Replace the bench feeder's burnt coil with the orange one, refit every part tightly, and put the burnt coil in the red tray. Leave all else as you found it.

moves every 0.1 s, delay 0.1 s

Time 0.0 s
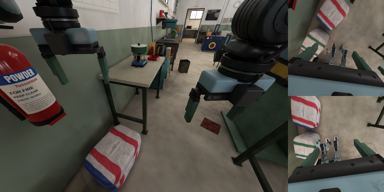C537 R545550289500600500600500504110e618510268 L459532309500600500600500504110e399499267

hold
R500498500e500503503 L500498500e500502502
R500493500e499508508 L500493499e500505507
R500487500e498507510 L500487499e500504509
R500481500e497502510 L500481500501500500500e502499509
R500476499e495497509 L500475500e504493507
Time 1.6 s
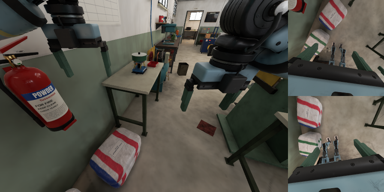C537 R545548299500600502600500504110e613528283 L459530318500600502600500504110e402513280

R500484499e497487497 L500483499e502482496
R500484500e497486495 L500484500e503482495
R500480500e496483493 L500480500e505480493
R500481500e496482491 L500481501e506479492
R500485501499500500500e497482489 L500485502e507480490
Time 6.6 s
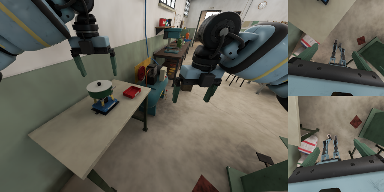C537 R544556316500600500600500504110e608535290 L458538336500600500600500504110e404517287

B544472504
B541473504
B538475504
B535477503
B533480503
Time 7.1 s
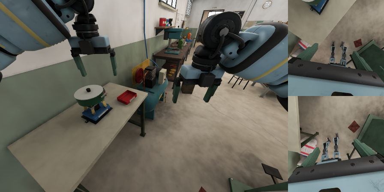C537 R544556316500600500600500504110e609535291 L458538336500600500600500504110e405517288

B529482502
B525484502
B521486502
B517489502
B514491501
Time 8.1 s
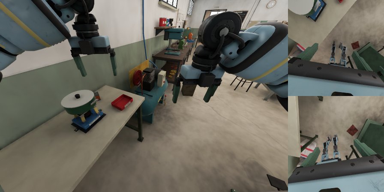C537 R544556316500600500600500504110e610535293 L458538336500600500600500504110e406517290

B516491524
B522488533
B528484543
B534482551
B539480558
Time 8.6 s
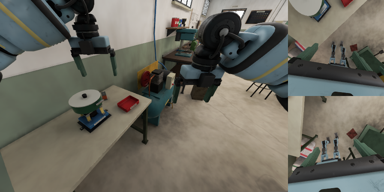C537 R544556316500600500600500504110e610535290 L458538336501600500600499504110e406517291

B543478564
B547476570
B550474575
B553473579
B554473581
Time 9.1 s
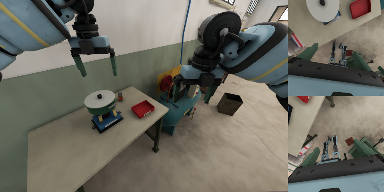C537 R544556316500600500600500504110e610535288 L458538336501600500600499504110e406517291

B555473582
B555473582
B555473581
B553474579
B551475576
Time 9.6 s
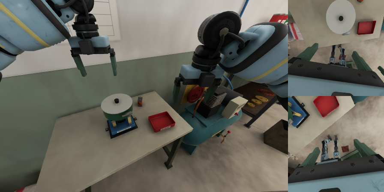C537 R544556316500600500600500504110e610535287 L458538336501600500600499504110e406517290

B548476572
B545477568
B540479560
B535481554
B530484546
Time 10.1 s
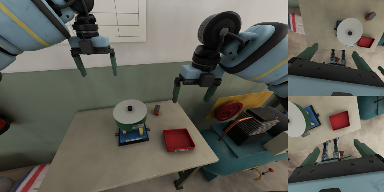C537 R544556316500600499600500504110e610535289 L458538336501600500600499504110e406517290

B525487538
B518490528
B512493518
B506496509
hold
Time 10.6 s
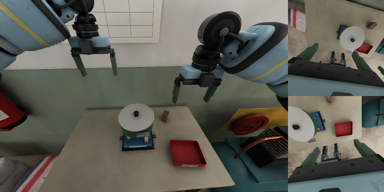C537 R544556316500600499600500504110e610535292 L458538336501600500600499504110e406517290

hold
hold
hold
hold
R500511500500500500460e504500497 L507510501500500500460e500497499
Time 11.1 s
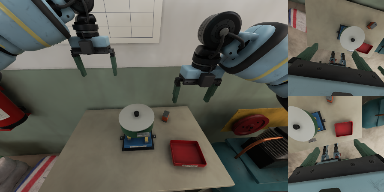C537 R544556316500600500600500504110e610535293 L458538336501600500600499504110e406517290

R500523500500500500460e509500494 L515522500500500500460e501494498
R501536500500500500460e512499491 L522533500500500500460e504494499
R501545501501500500462e513499491 L527541501500500500460e508499503
R501550501e510508494 L530545502500500500471e512508508
R500549501500499500500e506518498 L530546502
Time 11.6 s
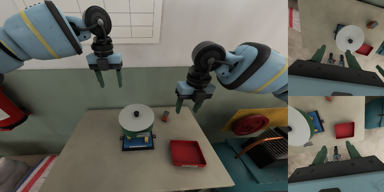C537 R544573316500600500600500504054e614535290 L468553336500600500600500504057e408515290

R500540500 L530544502
R500529500 L529545501
R500516499 L530545501
R500505500 L529543501501499500500
L524537501
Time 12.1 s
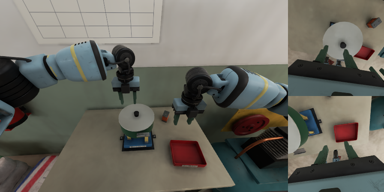C537 R544589316500600500600500505052e616543289 L484577337500600499600500505049e417525297

L518528501
L510515501
hold
hold
hold
L501507497
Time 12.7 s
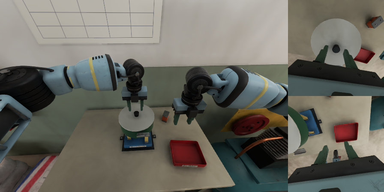C537 R544589316500600500600500505052e616543289 L491587337500600500600500506049e424531300

L503514494
L502519495
L501518499
L500512500
hold
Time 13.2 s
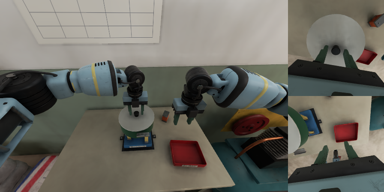C537 R544589316500600500600500505052e616543289 L492594336500600500600500506049e423535300

hold
L500500500500500500460
L499500500500500500460
L499500500500500500460
L500500500500500500467
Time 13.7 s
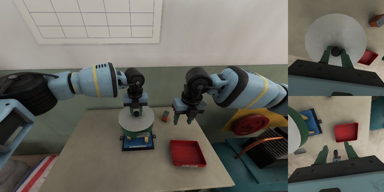C537 R544589316500600500600500505052e616543289 L491595336500600500600500506027e423535300

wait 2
L500499500
L500493500
L500487500
L500489500
L500495500
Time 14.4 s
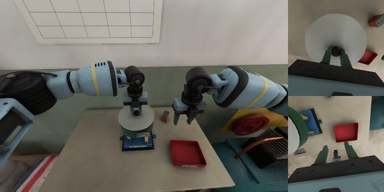C537 R544589316500600500600500505052e616543289 L491593336500600500600500506027e423534300

L500499500
hold
L499499499e499496499
L490495497e491493497
L479491494
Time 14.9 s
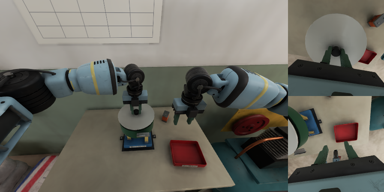C537 R544589316500600500600500505052e616543289 L491592335500600500600500506027e423533300

L463493490
L451497486
L445499485
L445499484
L446499484
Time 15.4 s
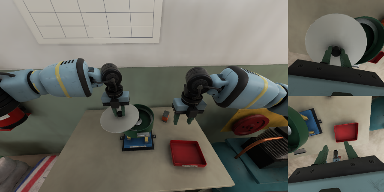C537 R544589316500600500600500505052e617543289 L468589329500600501600500506027e403532293

L446501485e456501470
L447506486e459503469
L451514486e464508470
L465531489e476516479
L481545494e488520490
